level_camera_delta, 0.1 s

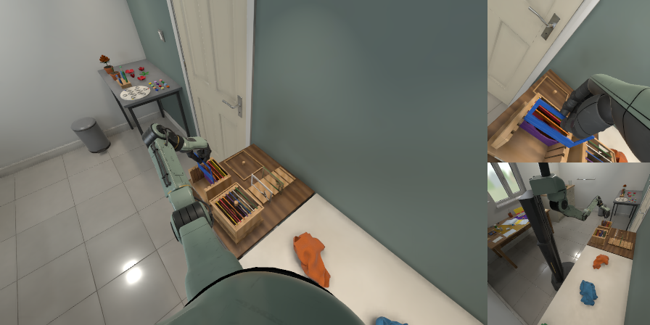R -196 660 625, 15 99 -2, 76 -10 64, 0, tips 20 47 148, 31 65 150, 8 65 150, -14 51 67. Base. Head 17 47. Camera 889, 0 74 68, 100 0 0

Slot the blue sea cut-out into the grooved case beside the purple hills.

R499501501500500500501t501512496i499495498m500495498r500499501 B500500500
